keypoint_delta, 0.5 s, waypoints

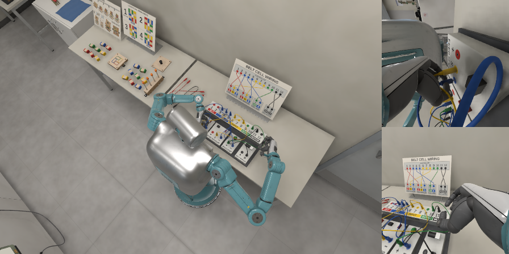R 264 1326 444, -51 70 50, 70 0 72, 9, tips 17 30 106, 18 64 108, 7 44 75. L -77 1507 640, 60 63 -49, 63 1 78, 0, tips 17 -36 106, 19 -57 108, 6 -45 63. Base. Camera 2387, -12 91 39, 99 13 0

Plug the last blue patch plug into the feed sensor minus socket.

R500500500504500504498500497t500500500m500500500 L500502500503500505498500497t501504501i499496499m500500509
